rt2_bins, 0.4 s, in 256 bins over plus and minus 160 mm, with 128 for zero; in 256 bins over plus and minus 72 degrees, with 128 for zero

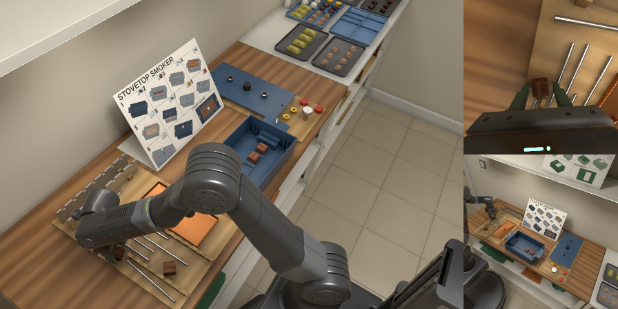R 581 198 33, 0 0 -100, 34 -94 0, 50. Base. Camera 95 477 1036, 31 -58 -75, -84 -54 7

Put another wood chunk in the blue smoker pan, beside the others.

0 128 128 127 128 128 128 255 128 128 128
